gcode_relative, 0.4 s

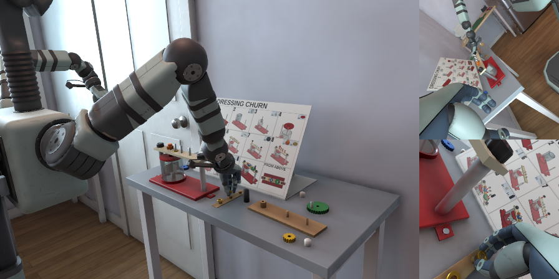R 500 -243 28, 5 1 -100, 94 34 5, 10, tips 13 29 104, 20 52 105, 5 50 105, -8 34 49. L 423 377 230, 0 1 -100, -16 99 1, 35, tips 13 -15 104, 20 -63 105, 5 -63 105, -8 -34 56. Base. Camera -184 -902 469, 66 70 -27, 72 -69 -7

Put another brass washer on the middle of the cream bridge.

T1 G91 G1 X-4.5 Y27.5 Z72.6 A0.0 B0.0 C-1.4 S0.0
T1 M100 (thumb) 0.0 -1.0 0.0
T1 M100 (ring) 0.0 1.0 -1.4
T2 G91 G1 X0.0 Y-0.3 Z0.1 A0.0 B0.0 C0.0 S35.3
